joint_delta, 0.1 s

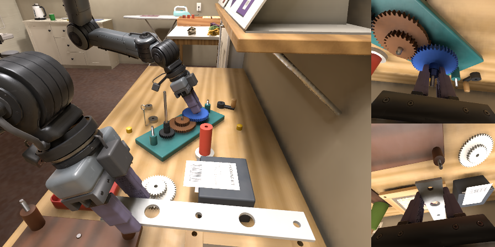R joints -34 3 -2 134 -1 -76 5, 326 -239 134, 42 0 -91, 0 100 0, 42. L joints -19 22 -14 115 -15 -61 32, 401 211 68, 50 -7 -87, 14 99 0, 19. Torso joints 786. Base. Camera 422 -420 409, -8 84 -54, 100 9 0

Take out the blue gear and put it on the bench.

R498501500501501504501490 L499498505505492495503481 B500500500
